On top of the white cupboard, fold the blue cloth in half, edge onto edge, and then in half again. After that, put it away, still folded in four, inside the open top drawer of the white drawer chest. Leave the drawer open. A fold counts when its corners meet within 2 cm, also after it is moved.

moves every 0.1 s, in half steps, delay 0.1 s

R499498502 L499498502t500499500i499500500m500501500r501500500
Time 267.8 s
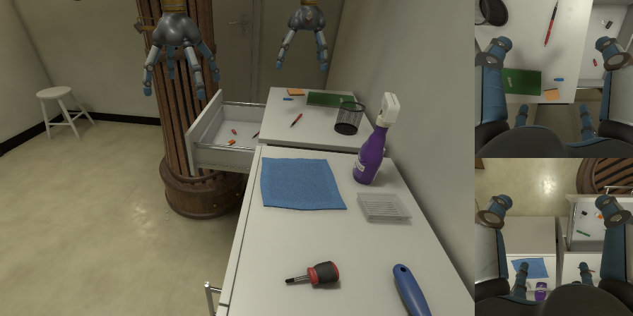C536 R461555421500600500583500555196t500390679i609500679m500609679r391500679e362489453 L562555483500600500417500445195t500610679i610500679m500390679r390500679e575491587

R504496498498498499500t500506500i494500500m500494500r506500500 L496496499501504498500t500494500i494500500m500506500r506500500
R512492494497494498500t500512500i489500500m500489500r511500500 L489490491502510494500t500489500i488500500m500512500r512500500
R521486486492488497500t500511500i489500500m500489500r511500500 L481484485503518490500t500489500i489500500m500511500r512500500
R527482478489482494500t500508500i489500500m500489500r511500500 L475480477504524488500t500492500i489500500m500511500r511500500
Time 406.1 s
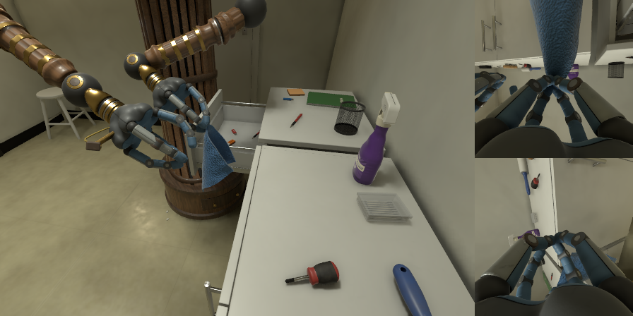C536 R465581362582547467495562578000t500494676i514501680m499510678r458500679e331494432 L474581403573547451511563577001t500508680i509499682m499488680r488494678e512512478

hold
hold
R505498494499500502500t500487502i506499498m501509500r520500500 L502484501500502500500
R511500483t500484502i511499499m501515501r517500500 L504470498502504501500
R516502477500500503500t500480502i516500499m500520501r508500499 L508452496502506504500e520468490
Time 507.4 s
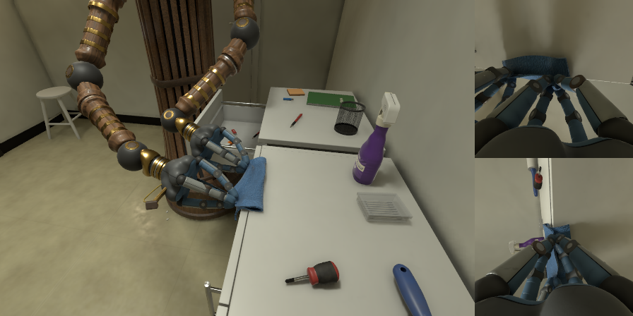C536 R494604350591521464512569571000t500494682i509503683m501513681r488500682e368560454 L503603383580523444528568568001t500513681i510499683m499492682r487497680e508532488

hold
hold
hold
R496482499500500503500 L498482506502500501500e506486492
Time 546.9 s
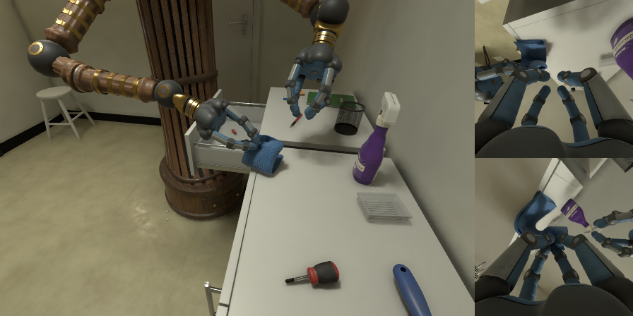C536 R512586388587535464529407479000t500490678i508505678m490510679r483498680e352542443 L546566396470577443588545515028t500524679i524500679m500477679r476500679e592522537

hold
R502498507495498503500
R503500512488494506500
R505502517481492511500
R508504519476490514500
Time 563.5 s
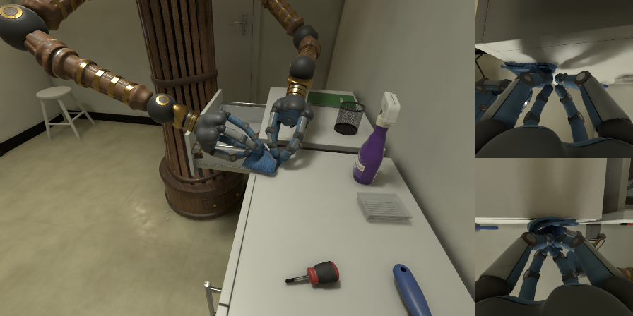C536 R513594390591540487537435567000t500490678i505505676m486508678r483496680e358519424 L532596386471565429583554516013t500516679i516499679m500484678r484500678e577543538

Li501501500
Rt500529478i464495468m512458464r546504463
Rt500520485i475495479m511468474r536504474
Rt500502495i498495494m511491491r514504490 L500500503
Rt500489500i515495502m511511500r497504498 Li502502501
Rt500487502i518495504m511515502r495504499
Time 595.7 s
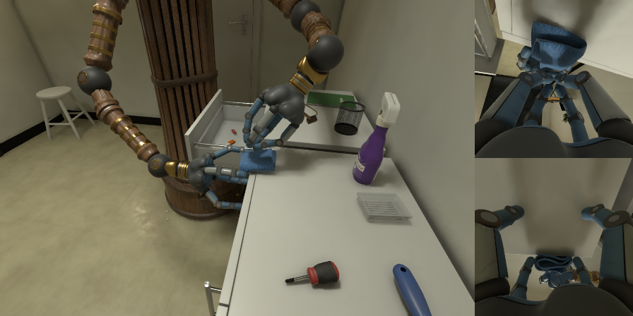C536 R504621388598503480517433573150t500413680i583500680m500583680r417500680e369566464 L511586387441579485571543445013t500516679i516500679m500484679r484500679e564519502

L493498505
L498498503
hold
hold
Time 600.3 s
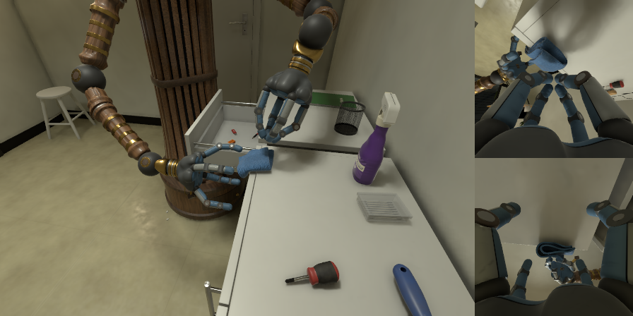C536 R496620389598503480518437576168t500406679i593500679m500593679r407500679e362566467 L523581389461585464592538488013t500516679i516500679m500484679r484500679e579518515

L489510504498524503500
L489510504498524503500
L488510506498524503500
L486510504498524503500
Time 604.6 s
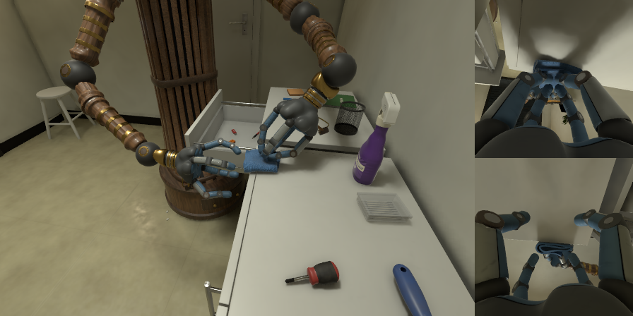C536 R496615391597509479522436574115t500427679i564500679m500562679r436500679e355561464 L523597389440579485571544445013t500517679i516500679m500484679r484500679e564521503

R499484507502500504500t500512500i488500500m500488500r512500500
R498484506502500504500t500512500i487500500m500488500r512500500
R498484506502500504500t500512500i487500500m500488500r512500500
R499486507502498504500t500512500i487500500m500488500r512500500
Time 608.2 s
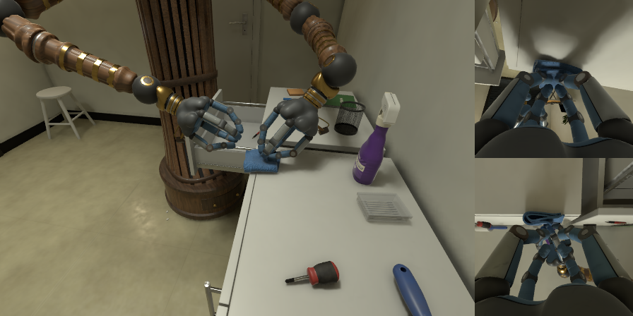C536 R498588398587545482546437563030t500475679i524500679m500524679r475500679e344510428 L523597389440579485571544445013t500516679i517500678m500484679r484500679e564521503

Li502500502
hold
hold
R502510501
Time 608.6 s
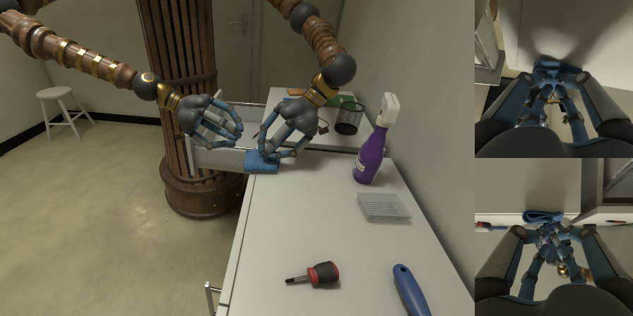C536 R498587399587547482547437562030t500475679i524500679m500524679r475500679e345507426 L523597389440579485571544445013t500516679i517500679m500484679r484500679e564521503

R502522501
R503528500 Li502501501
R503528500
R503528500
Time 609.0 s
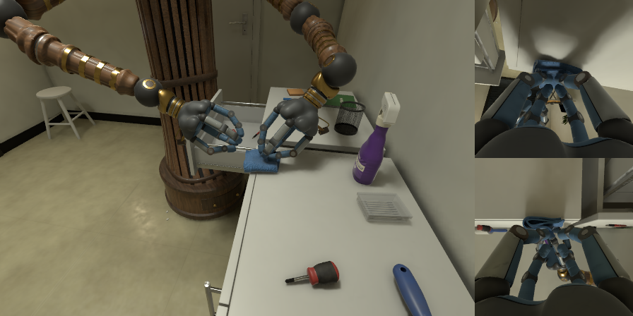C536 R498592398587547482547437562030t500475679i524500679m500524679r475500679e346511427 L523596389440579485571544445013t500516679i516500679m500484679r484500679e564521503

R506526499
R508524499
R514522498
R518512496
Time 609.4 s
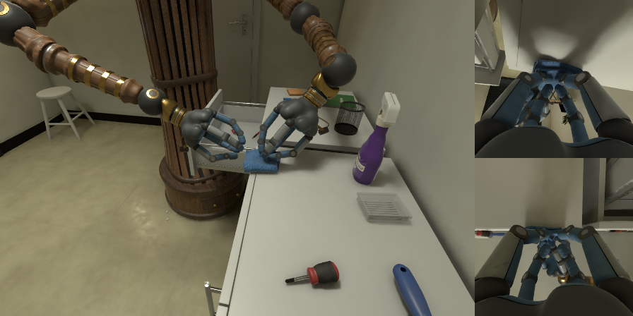C536 R500599397587546482547437562030t500475679i524500679m500524679r475500679e348517428 L523596389440579485571544445013t500516679i516500679m500484679r484500679e564521503

R520502498
R513498500 Li502501500
hold
hold
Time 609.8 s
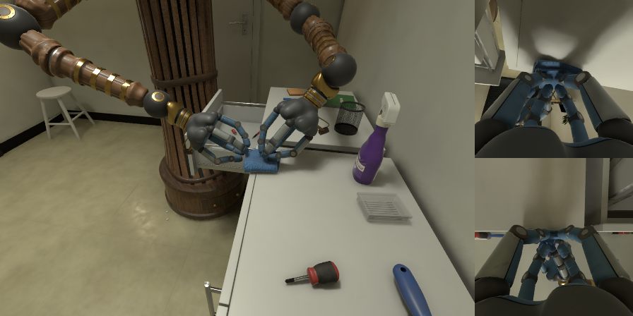C536 R503600397587547482547437562030t500475679i524500679m500524679r475500679e351518427 L523597389440579485571544445013t500516679i516500678m500484679r484500679e564521503

hold
R506498502
R513498500 Lt500502500
R514498498
R513498500
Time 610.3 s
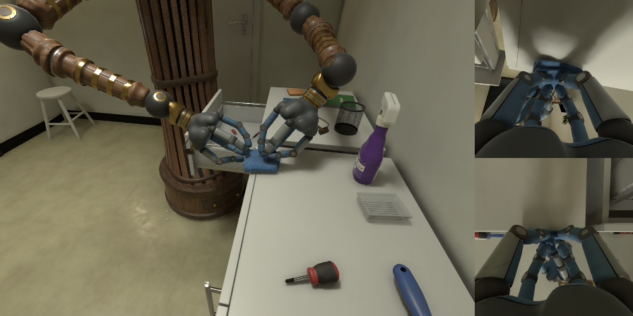C536 R505600396587547482547437562030t500475679i524500679m500524679r475500679e352519427 L523597389440579485571544445013t500516679i516500678m500484679r484500679e564521503

R512498501 Lt500502501
R510496500 Li502500501
R507496501
R506498502 Li502500502
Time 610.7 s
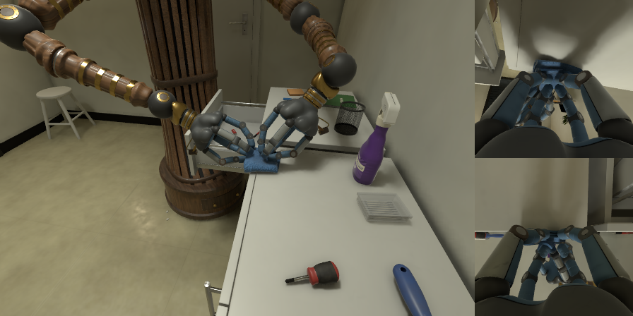C536 R507600396587547482547437562030t500475679i524500679m500524679r475500679e355519426 L523597389440579485571544445013t500517678i516500678m500484679r484500679e564521503

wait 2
Lt500502502i502501501
hold
Rt500503500i497500500m500497500r503500500
Rt500505500i495500500m500495500r506500500
R500498500t500505500m500495500
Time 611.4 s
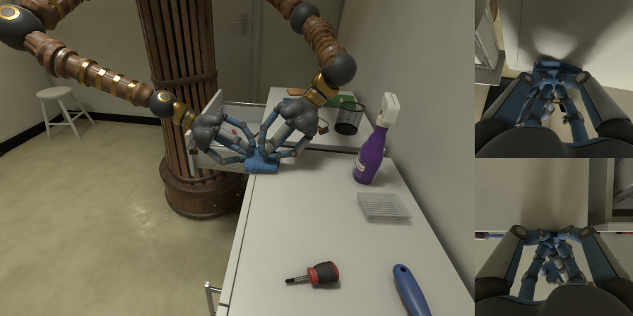C536 R507600396587547482547437562029t500476679i524500679m500524679r476500679e355519425 L523596389440579485571544445013t500517679i516500679m500484679r484500679e564521503

Rt500505500i495500500m500494500r506500500
Rt500505500i495500500m500494500r506500500
Rt500505500i495500500m500494500r506500500 Lt500501500
Rt500505500i494500500m500494500r507500499
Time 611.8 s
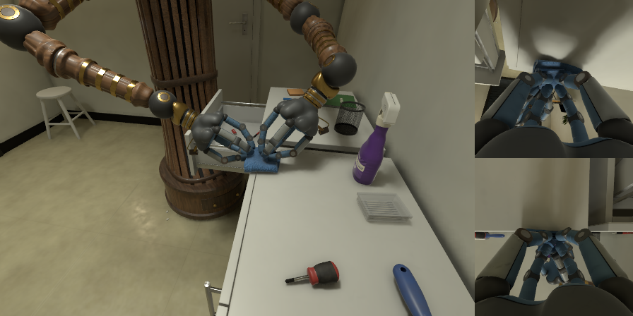C536 R507600395587547482547437562016t500482679i518500679m500517679r483500680e355519425 L523596389440579485571544445013t500517679i516500679m500484679r484500679e564521503

Rt500505500i494500500m500493500r508500499 Li503500500
Rt500506499i493500499m500492499r509499498
Rt500507499i492500499m500490499r504499498
Rt500503498i492501499m500490499 Lt500502501
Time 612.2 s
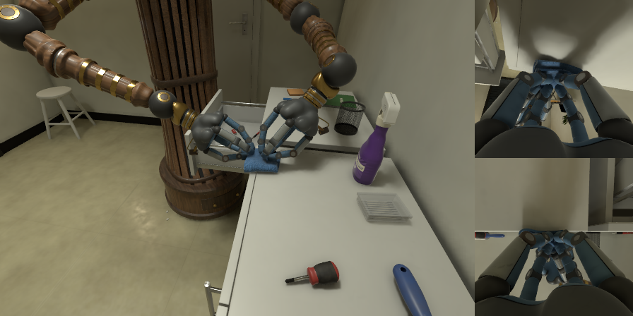C536 R507600395587547482547437562009t500486681i513499680m500514682r485501682e355519425 L523597389440579485571544445013t500516679i517500678m500484679r484500679e564521503

Rt500503498i492501501m499495497
Rt500505498i491500500m499494496r507499497
Rt500517491i480500485m500476485r524499486 Li502501502
Rt500528482i464501468m500459471r540499472
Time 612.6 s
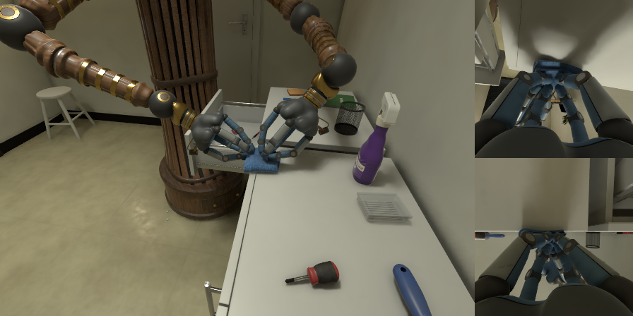C536 R507600395587547482547437562007t500486681i509499683m500512682r484501682e355519425 L523597389440579485571543445013t500516679i517500678m500484679r484500679e564521503

Rt500535474i455501455m501448458r549499459
Ri455501458
Ri456501460
R500496503 Li502501501
R500494503
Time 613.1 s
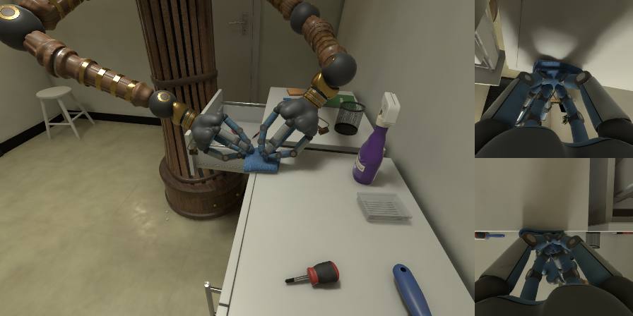C536 R507600395587547482547437562000t500489679i507499680m499508681r486501681e355519425 L523597389440579485571544445013t500516679i517500679m500484679r484500679e564521503

hold
R500494503
hold
R500494503
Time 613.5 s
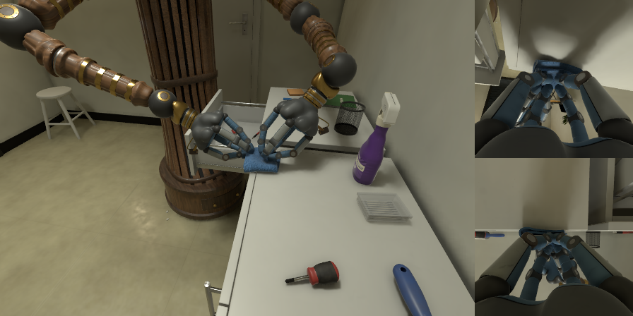C536 R507599396587547482547437562000t500489680i507499680m499508681r486501681e355518425 L523597389440579485571544445013t500516679i517500679m500484679r484500679e564521503

hold
R502496501
R502496501
R500496503
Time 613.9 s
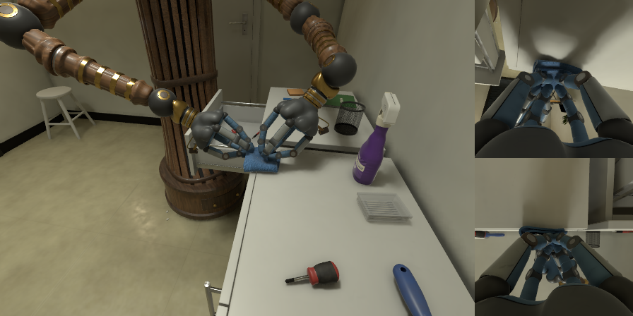C536 R507598396587547482547437562000t500489680i507499680m499508681r486501681e355518425 L523596389440579485571544445013t500516679i517500679m500484679r484500679e564521503

R500496503 Li501501501
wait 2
R500498503
hold
Li502500500
hold
L499496502
L502484501
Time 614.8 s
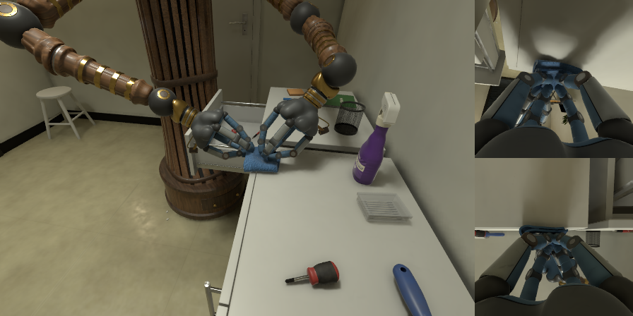C536 R507598395587547482547437562000t500489680i507499680m499508681r486501681e355517425 L523597389440579485571544445013t500516679i516500679m500484679r484500679e564521503

L503470500
L505462494498490503500
L506462489498482506500t500499500i499500500
L507464488498478506500
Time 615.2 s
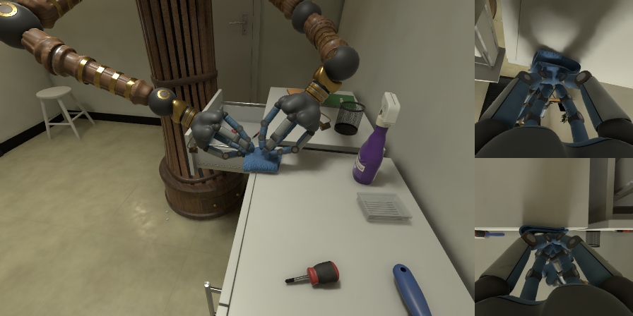C536 R507598395587547482547437562000t500489680i507499680m499508681r486501681e355517425 L523591387440578483573544447015t500518680i518500679m500484679r484500679e566520504

L506466487498478506500t500499499
L506470487498478506500
L504474488496482505500e511498509
L504484495498490503500
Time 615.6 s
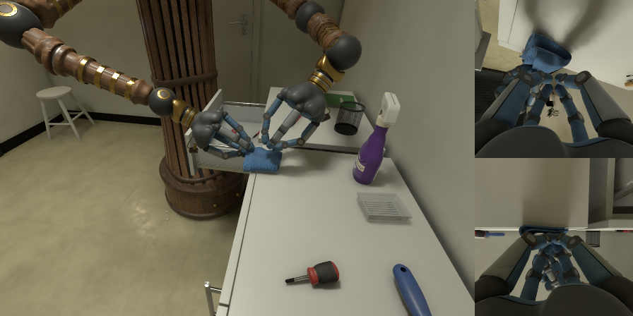C536 R507598395587547482547437562000t500489680i507499680m499508681r486501681e355517425 L524584383441576472579547460013t500517679i517500679m500484679r484500679e570521508

hold
hold
hold
hold
hold
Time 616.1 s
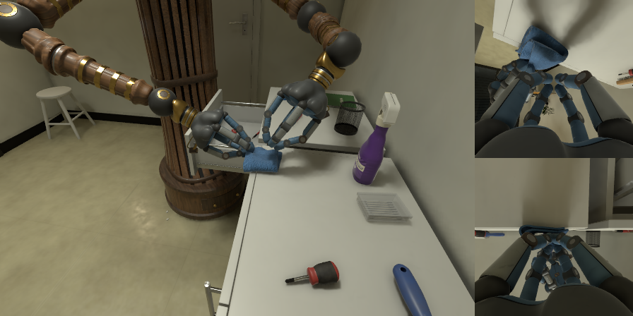C536 R507598395587547482547437562000t500489679i507499680m499509682r486501681e355517425 L525582382441574469580547463013t500517679i517500679m500484679r484500679e572520509

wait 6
L499512504500496500500
L498526506500492500500
L495532506500490500500
L497532508499488502500
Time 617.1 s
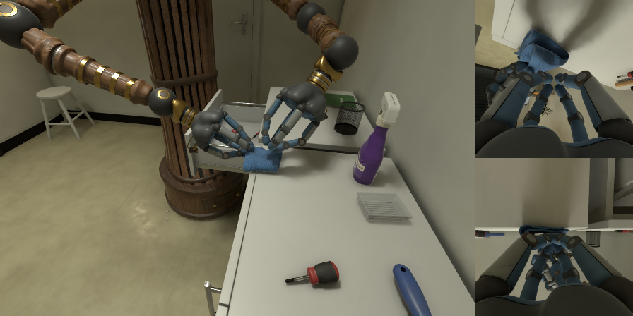C536 R507598395587547482547437562000t500489679i507499680m499509682r486501681e355517425 L525586382442575467581547465013t500517679i517500679m500484679r484500679e572522510

L498532506
L499532504498496499500
L498526503e489506494
L499520504e492500491
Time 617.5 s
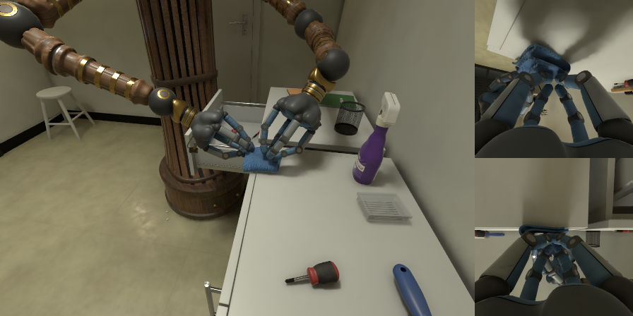C536 R508598396587547482547437562000t500489679i507499680m499509682r486501681e355517425 L524593383444574463583547470013t500517679i517500679m500484679r484500679e571527513

R501496506 L500510503e490500490
hold
R502496507
R503496510500500497500
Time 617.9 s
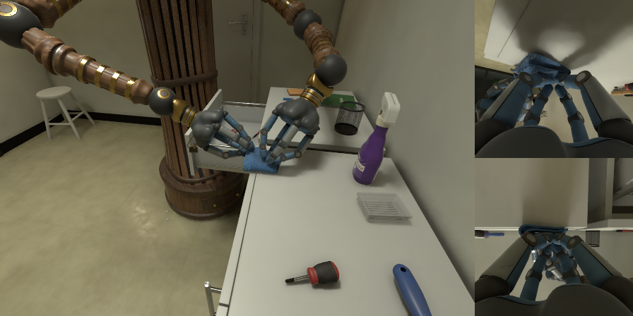C536 R508598396587547482547437562000t500489679i507499680m499509682r486501681e355517425 L524596383444574463583547470013t500516678i516500679m500484679r484500679e570528512

R504496511498500496500 Lt500500501
R504496511498500496500
R504496511499500494500 Lt500501501
R504496511499498494500 Li501501500
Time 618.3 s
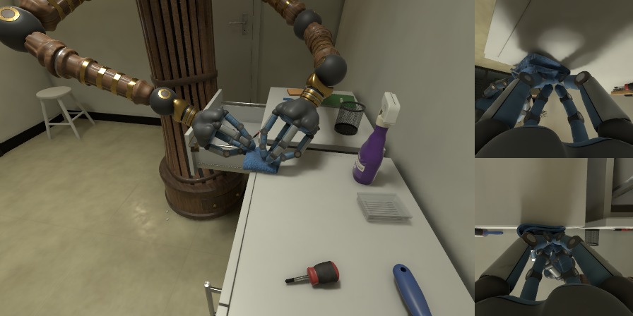C536 R508597398588544481545437563000t500489679i507499680m499509682r486501681e354520427 L524596383444574463583547470012t500516679i516500679m500484679r484500679e570528512

hold
R499498504
Lt500502501i501501501
hold
hold
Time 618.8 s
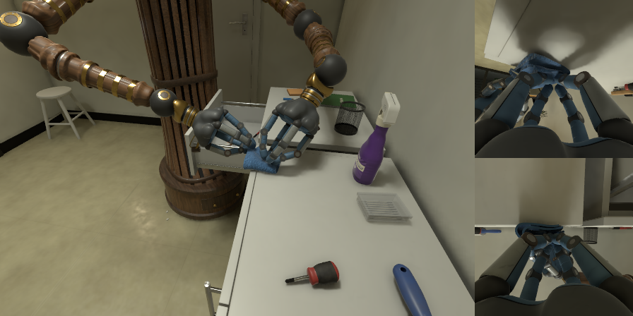C536 R509597399589542482543436563000t500489679i507499680m499509682r486501681e353523429 L524596383444574463583547470013t500516679i516500679m500484679r484500679e570528512

R500496503
R500492503
R500490503
R502490504
R502490504 Lt500502500i501502501
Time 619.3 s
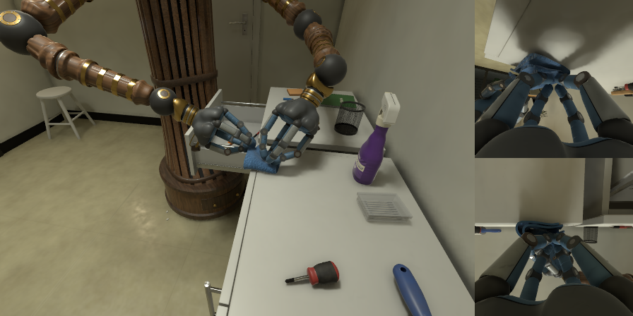C536 R509595399589542482543436563000t500489679i507499680m499509682r486501681e353522428 L524596383444574463583547470013t500516679i516500679m500484679r484500679e570528512

R499490504
R499490504
R500492503 Lt500502501
Li501502500
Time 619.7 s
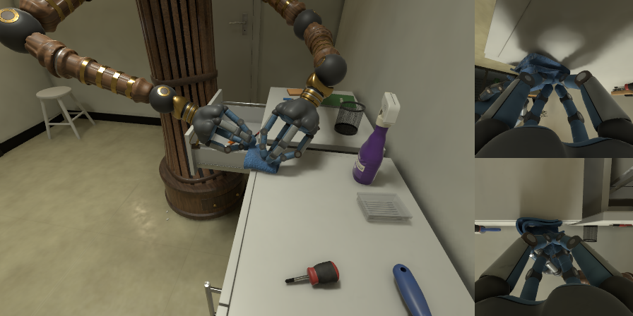C536 R509594399589542482543436563000t500489680i507499680m499509682r486501681e353521428 L524596383444574463583547470013t500517678i516500679m500484679r484500679e570528512

R499496502
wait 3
R500498503t500509495i478501483m501471480r524499485 Lt500501501
Rt500501499i508501502m501508502r504499498
Rt500502499
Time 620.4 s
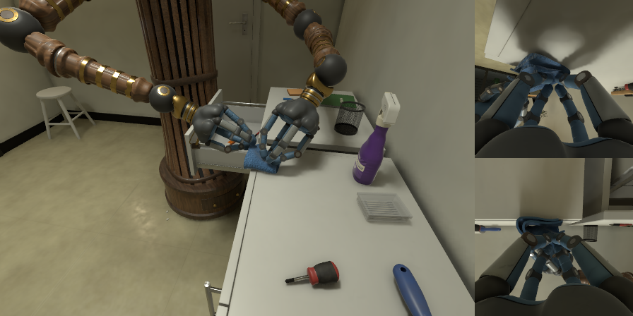C536 R509594399589542482543436563002t500488680i508499680m499509682r486501681e353520428 L524596383444574463583547470013t500517679i516500679m500484679r484500679e570528512

Ri508501502m501505501
Ri508500501m500499498
Ri508500501m500497498
Ri508500501m500496497
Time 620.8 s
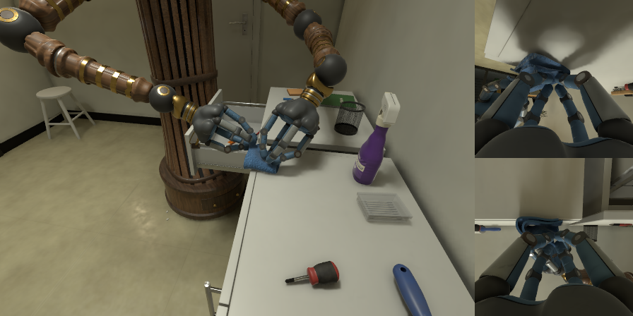C536 R509593399589542482543436563008t500487680i518500682m500514682r485502681e352520428 L524596383444574463583547470013t500517679i516500679m500484679r484500679e570528512

Ri508500501m500496497 Li502502500
Ri508500500
Ri508500500
Ri504500499
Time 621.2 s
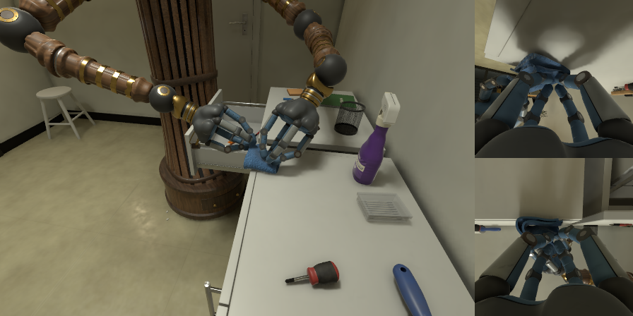C536 R509594399589542482543436563005t500487680i527500682m501511680r485502681e353520428 L524596383444574463583547470013t500517679i517500678m500484679r484500679e570528512

Ri500500498
Ri497500497 L502496504
L502484504i501502501
L502468504
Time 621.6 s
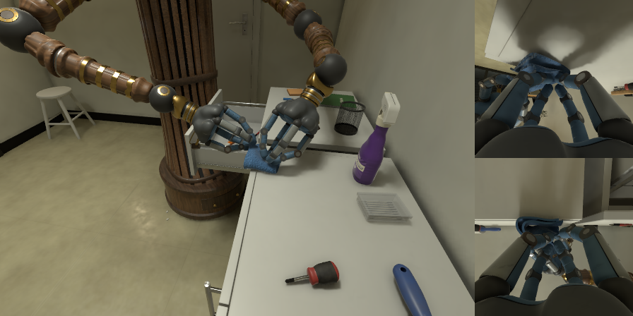C536 R509594399589542482543436563005t500487680i528500680m501511680r485502681e353520428 L524596383444574463583547470013t500517679i517500678m500484679r484500679e570528513

L503458505500498500500i500501501
R500498503499500502500 L507454508501494498500t500499500i499499500
R500496503501502508500 L511456511502492497500
R500494503504500518500 L511458511502492497500t500499499e522478507
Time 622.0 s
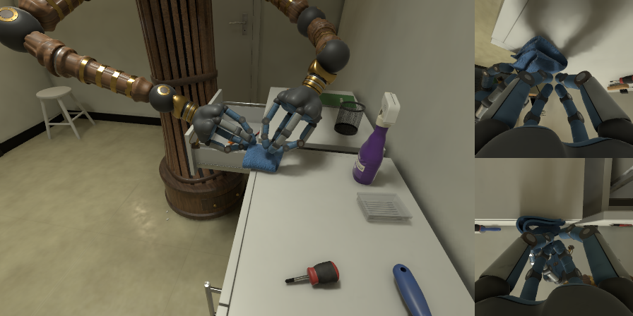C536 R509594399588543482544436563004t500487680i527500679m501511679r485502681e353520427 L525587384446575462584546473014t500517680i518501679m500484679r484500679e574525514

R502494501506500525500 L510460510501494498500e519478505
R504494501506500528500 L511466509501494498500
R504494501503500528500 L505482507
R503492502505500527500 L502492504
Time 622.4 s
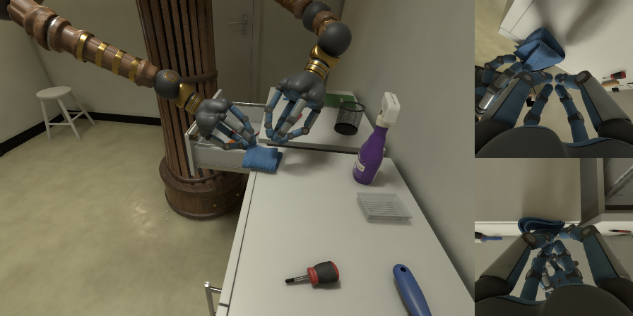C536 R509593399579559484555443561004t500487680i527500679m501511679r485502681e362499415 L528580385450577460587545478013t500516679i517501679m500484679r484500679e579521517

R503494502505500527500
R504494501504500524500
R503494502504498521500
R502496501503500515500
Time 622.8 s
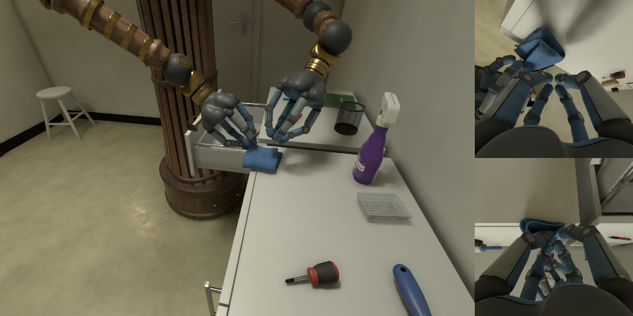C536 R509593399567573486565452559005t500487680i527500679m501511679r485502681e380476407 L528579385450577460586545478013t500516679i517501679m500484679r484500679e579521517

R502496501501500508500
hold
hold
hold
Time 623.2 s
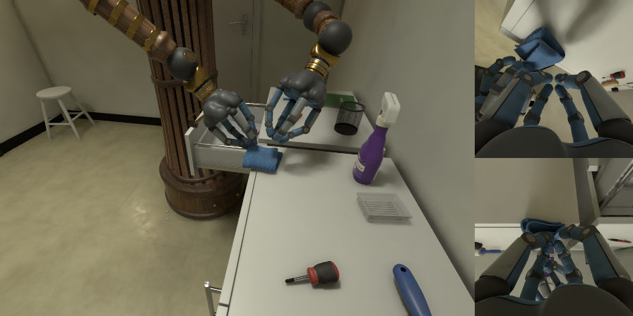C536 R509593399563576487567454558005t500487680i527500679m501511679r485502681e389467405 L528579385450577460586545478013t500516679i517501679m500484679r484500679e580521517

R500494503
R502488501
R500486500
R498488499
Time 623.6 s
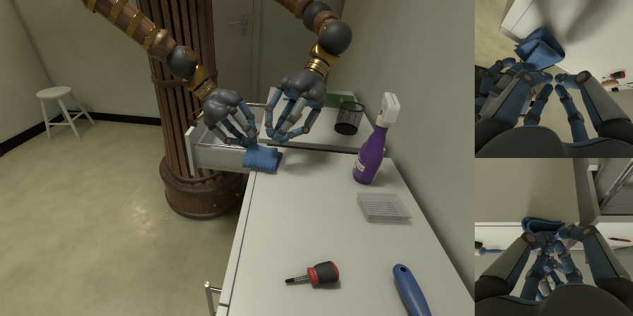C536 R509591398563577487567454558005t500487680i527500679m501511679r485502681e389465405 L528579385450577460586545478013t500516679i517501679m500484679r484500679e579521517

R498488499
R500490500
hold
R500496503
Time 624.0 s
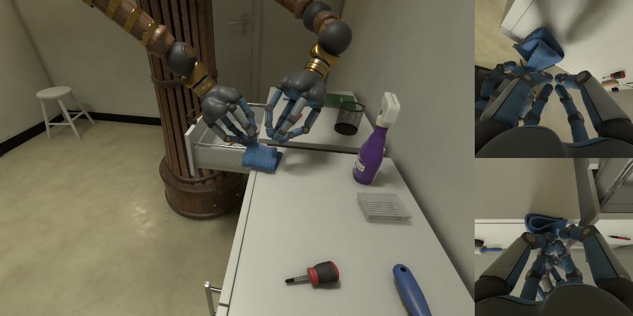C536 R509590398563577487567455558005t500487680i527500679m501511679r485502681e389463406 L528579385450577460586545478013t500516679i517501679m500484679r484500679e579521517

hold
hold
R504506508499500494500
R507512513499500489500
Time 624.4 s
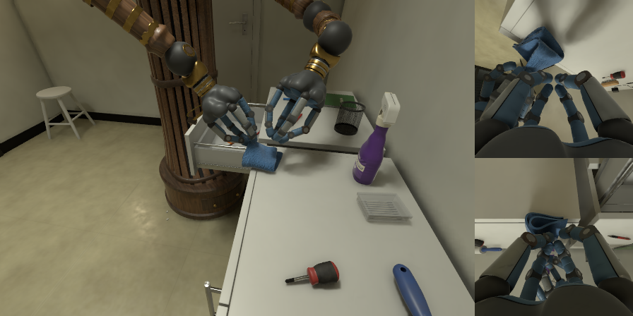C536 R509589398563576487567454558005t500487680i527500679m501511679r485502681e389463406 L528579385450577460586545478013t500516679i517501679m500484679r484500679e579521517

R506514512497500485500
R504516511495500483500
R504516511495500483500
R504514511497500485500
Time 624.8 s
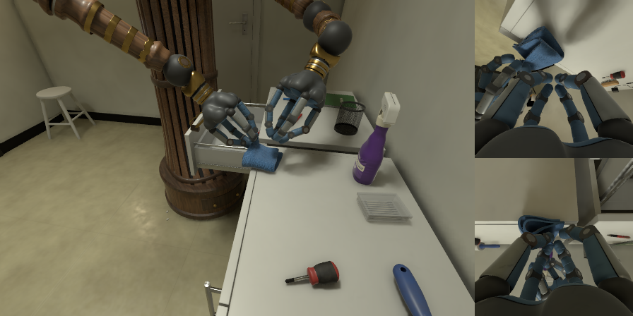C536 R511593400571569485562448559004t500487680i527500679m501511679r485502681e379479407 L528579385450577460586545478013t500516679i517501679m500484679r484500679e580521517

hold
R502500504
hold
hold
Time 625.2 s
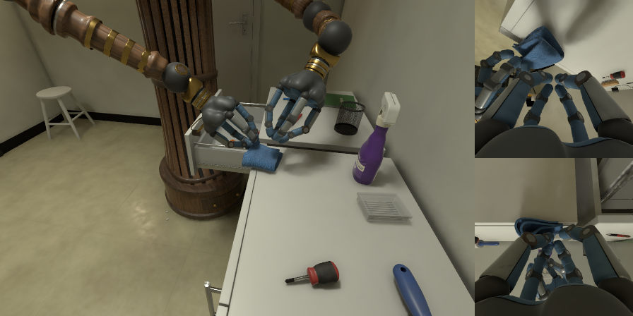C536 R511594401575565485559446560004t500487680i527500679m501511679r485502681e372489410 L528579385450577460586545478013t500516679i517501679m500484679r484500679e580521517

R499500504498500493500
R499502507497500485500
R499502507496500482500
R498502506497500485500
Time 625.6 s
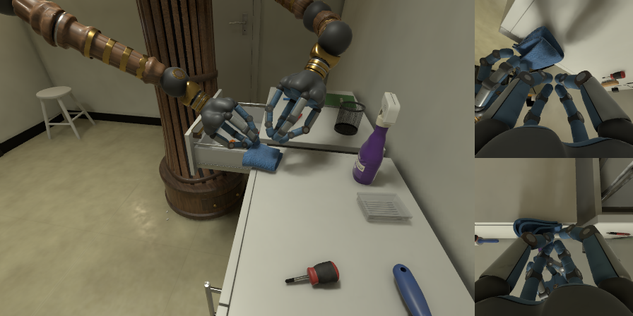C536 R511595401579559484555443561004t500487680i527500679m501511679r485502681e368497412 L528579385450577460586545478013t500516679i517501679m500484679r484500679e579521517

R499502507497500485500
R502504507496500482500
R501504508496500482500
R499502507496500482500
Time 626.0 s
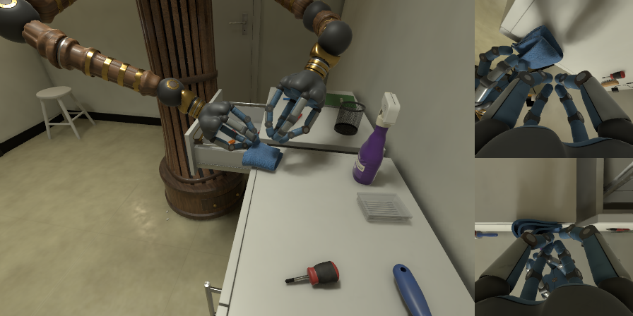C536 R512595402586548483548438562004t500488680i527500679m501511679r485502681e359513421 L528579385450577460586545478013t500516679i517501679m500484679r484500679e579521517

R501502506496500482500
R501502506497500485500
hold
hold
